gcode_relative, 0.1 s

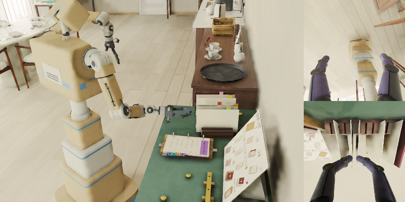R 397 -574 110, 59 -80 -9, 80 59 5, 8, tips 0 -12 146, 0 12 147. L 395 111 304, 0 0 -100, 0 -100 0, 126, tips 0 75 146, 0 -74 147. Base. Camera -790 -1430 1007, 62 61 -48, 68 -73 -6

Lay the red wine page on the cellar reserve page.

T1 G91 G1 X1.8 Y0.0 Z-0.5 A-0.1 B0.1 C-0.2 S7.4
